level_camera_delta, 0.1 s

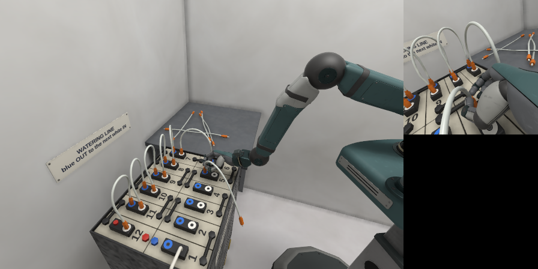R 4 565 616, -80 50 -33, -38 0 93, 0, tips 17 37 107, 18 59 108, 6 43 74. Base. Camera 1479, 0 54 84, 100 1 0

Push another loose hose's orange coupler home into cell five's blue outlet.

R500500500500500500501t503518487i504480487m501500497 B500500500
